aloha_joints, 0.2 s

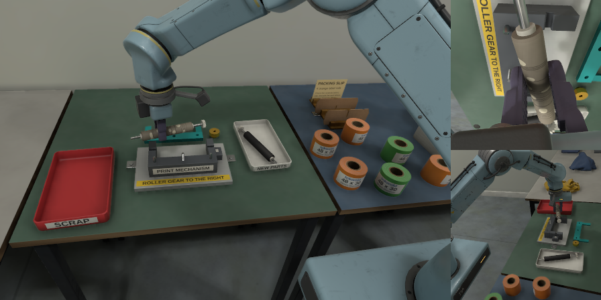R joints -36 50 20 78 -37 66 -61, 473 451 110, -1 -1 -100, 97 23 -1, 20. Torso joints 505. Camera -63 432 510, 75 -18 -64, -18 -98 7
[-0.631, 0.865, 0.355, 1.354, -0.639, 1.159, -1.073, 0.27, 0.505]

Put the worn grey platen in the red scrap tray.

[-0.668, 0.909, 0.405, 1.278, -0.709, 1.219, -1.298, 0.14, 0.505]
